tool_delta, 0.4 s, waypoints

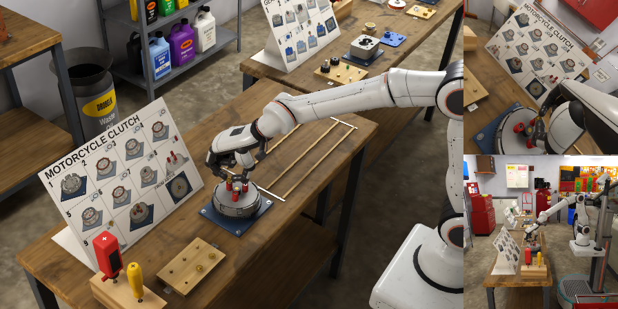R -3 1011 1086, -1 100 1, -92 -2 39, 1, tips 24 49 155, 26 80 157, 9 62 93, -14 59 84, -30 58 76. Base. Camera 1108, 0 65 76, 100 0 0

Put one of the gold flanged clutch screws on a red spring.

R500500504500500500499t500504499i500496499m500500500r499501499l501499501 B500500500
